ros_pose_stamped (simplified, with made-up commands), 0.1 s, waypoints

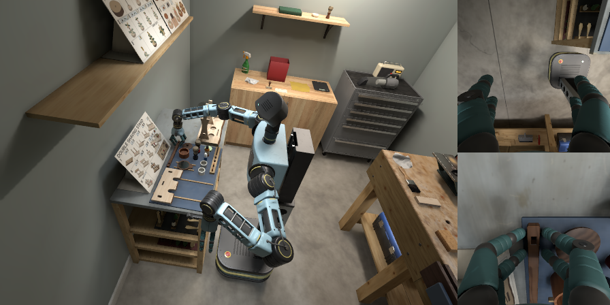R 606 -325 26, 0 5 -100, -100 1 0, 22, tips 18 -19 131, 19 19 131, -19 19 131, -19 -19 131. L 263 421 218, 0 0 -100, 0 -100 0, 112, tips 19 66 131, 19 -66 131, -19 -66 131, -19 66 131. Base. Camera 218 936 1155, 2 -74 -67, -99 -12 11
right_pose: {position: {x: 0.6060, y: -0.3251, z: 0.0264}, orientation: {x: -0.704, y: 0.709, z: 0.016, w: 0.016}}
right_gripper: {position: 0.0223}
right_thumb: {thumb_x: 0.0182, thumb_y: -0.0192, thumb_z: 0.1310}
right_index: {index_x: 0.0186, index_y: 0.0193, index_z: 0.1310}
right_middle: {middle_x: -0.0186, middle_y: 0.0191, middle_z: 0.1310}
right_ring: {ring_x: -0.0186, ring_y: -0.0194, ring_z: 0.1311}
left_pose: {position: {x: 0.2628, y: 0.4207, z: 0.2178}, orientation: {x: 1.000, y: -0.001, z: -0.001, w: 0.001}}
left_gripper: {position: 0.1117}
left_thumb: {thumb_x: 0.0186, thumb_y: 0.0661, thumb_z: 0.1310}
left_index: {index_x: 0.0186, index_y: -0.0661, index_z: 0.1310}
left_middle: {middle_x: -0.0186, middle_y: -0.0661, middle_z: 0.1310}
left_ring: {ring_x: -0.0186, ring_y: 0.0661, ring_z: 0.1310}
base: {forward: 0.0000, left: 0.0000, turn_left: 0.000}

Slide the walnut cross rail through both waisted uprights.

right_pose: {position: {x: 0.6059, y: -0.3253, z: 0.0264}, orientation: {x: -0.701, y: 0.712, z: 0.020, w: 0.019}}
right_gripper: {position: 0.0157}
right_thumb: {thumb_x: 0.0182, thumb_y: -0.0143, thumb_z: 0.1310}
right_index: {index_x: 0.0186, index_y: 0.0143, index_z: 0.1310}
right_middle: {middle_x: -0.0186, middle_y: 0.0142, middle_z: 0.1310}
right_ring: {ring_x: -0.0186, ring_y: -0.0144, ring_z: 0.1311}
left_pose: {position: {x: 0.2628, y: 0.4204, z: 0.2179}, orientation: {x: 1.000, y: -0.001, z: -0.002, w: 0.002}}
base: {forward: 0.0000, left: -0.0001, turn_left: 0.000}
